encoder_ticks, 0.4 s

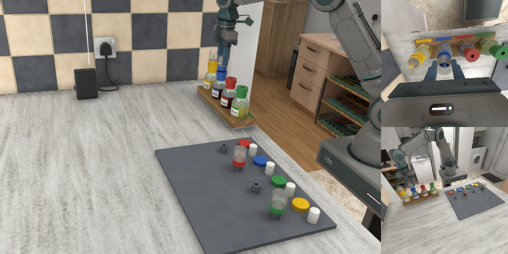R joints 46 33 -15 76 8 72 -62, 387 -480 182, 0 -1 -100, -1 100 -1, 35. Torso joints 546. Camera 961 712 603, -32 -82 -47, -94 33 6
2574,2424,1879,2907,2139,2870,1344,35,546

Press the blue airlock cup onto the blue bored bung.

2575,2430,1881,2918,2142,2854,1342,25,546
